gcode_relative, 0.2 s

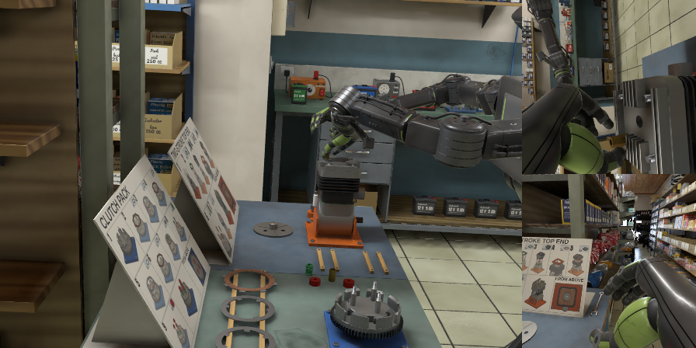R 539 -322 215, 48 62 -62, 86 -17 49, 47, tips 15 16 124, 21 78 126, 4 78 126, -13 78 122, -28 80 109. L 549 -29 225, 46 -47 -75, 71 71 -1, 16, tips 15 -26 124, 14 -69 126, 6 -44 71, -10 -39 65, -21 -39 59. Base. Camera 733 1591 611, 0 -96 -27, -100 -1 5

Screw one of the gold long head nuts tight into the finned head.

T1 G91 G1 X0.0 Y0.0 Z0.0 A0.0 B0.0 C0.0 S46.8
T2 G91 G1 X0.0 Y0.0 Z0.0 A0.0 B0.0 C0.0 S14.7
T2 M100 (middle) 0.0 0.1 1.6
